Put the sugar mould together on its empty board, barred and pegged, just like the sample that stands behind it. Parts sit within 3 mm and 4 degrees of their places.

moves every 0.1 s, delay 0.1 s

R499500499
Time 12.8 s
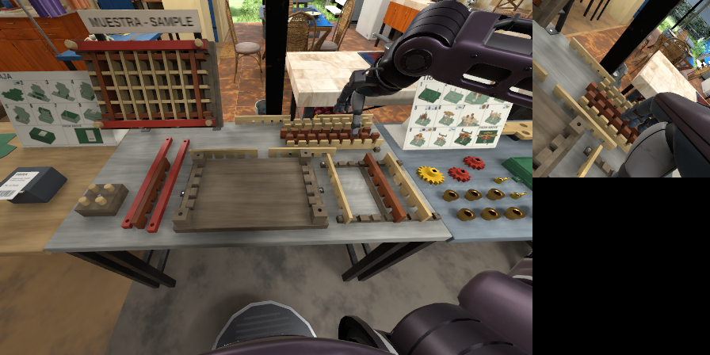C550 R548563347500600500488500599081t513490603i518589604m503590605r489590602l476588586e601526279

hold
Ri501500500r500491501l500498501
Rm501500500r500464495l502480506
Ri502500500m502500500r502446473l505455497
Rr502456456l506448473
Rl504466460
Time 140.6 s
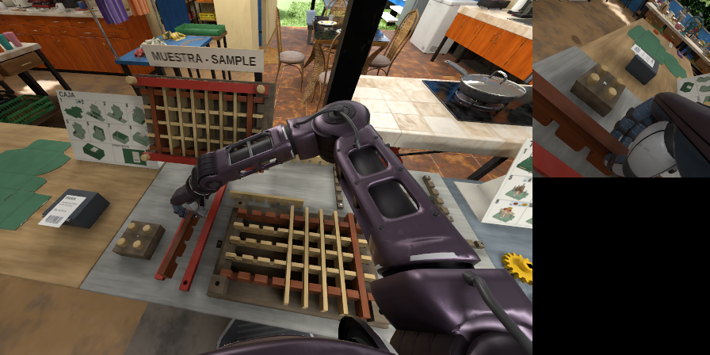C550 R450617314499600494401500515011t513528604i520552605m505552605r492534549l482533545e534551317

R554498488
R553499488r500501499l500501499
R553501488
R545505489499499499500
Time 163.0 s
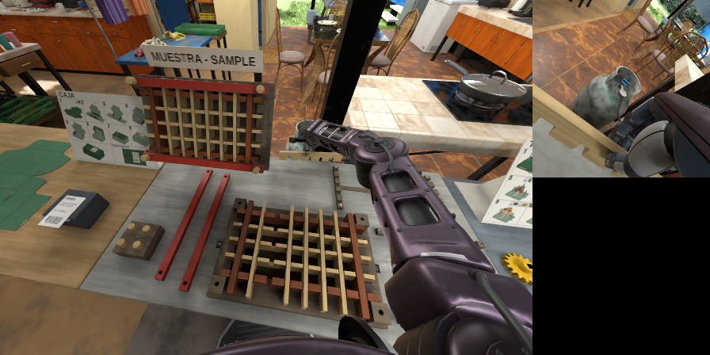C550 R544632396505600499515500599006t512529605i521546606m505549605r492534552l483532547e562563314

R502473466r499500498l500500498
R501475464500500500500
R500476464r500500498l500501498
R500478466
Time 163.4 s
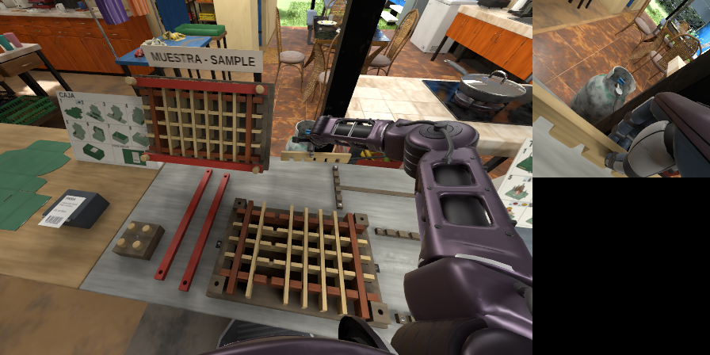C550 R544623384505600500515499599006t512529605i521546606m505549605r491534550l482533545e574555310

R500481471
R500486480m499494497r500501499l500501499e513488491
hold
R499497497
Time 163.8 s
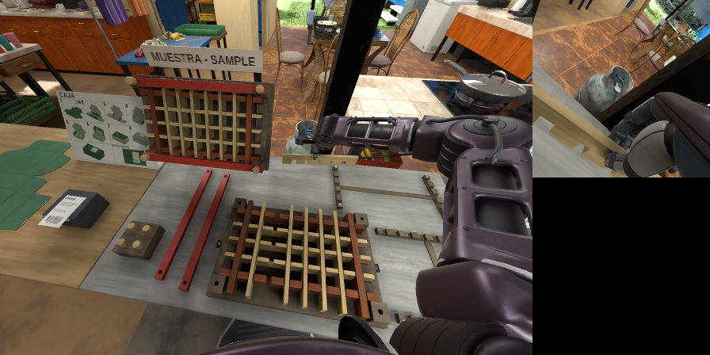C550 R545616374505600500515499599005t512529605i521546606m505549605r492534548l482534544e583549305

hold
Rr499501499l500501499
B500501499
B497508490
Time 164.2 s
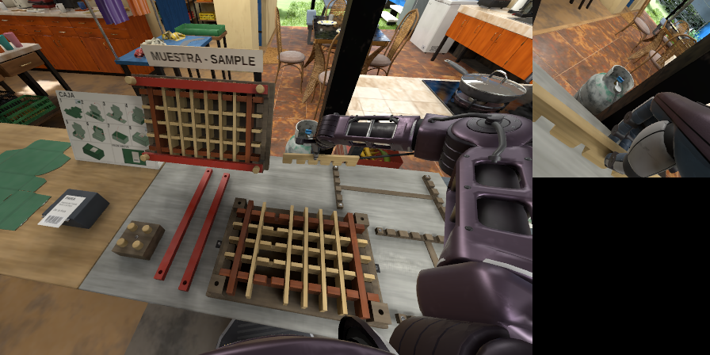C550 R545616374505600499515500599005t512529605i521546606m505548605r492535548l482535543e583548304

B494522474
B490537458
B488549445
R496498498 B487553440
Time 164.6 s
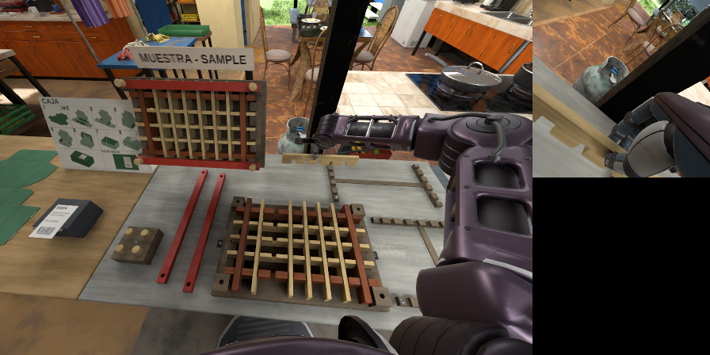C550 R544616373505600499515500599005t512529605i521546606m505548605r491536547l482535542e583548307

B487552441
B489545449
B492532463
B496517480
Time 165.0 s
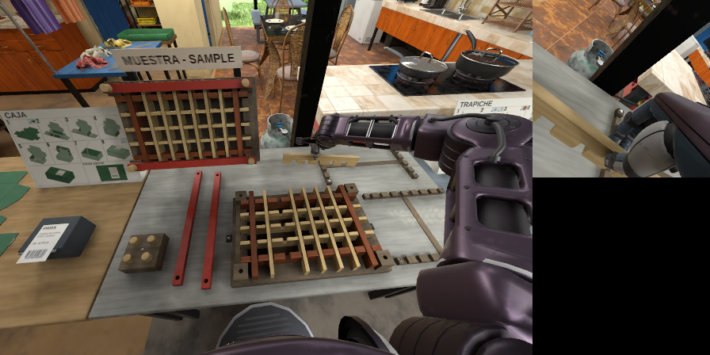C550 R545616374505600500515500599006t512529605i521546606m505548605r491536547l482535542e585549307

hold
hold
hold
hold
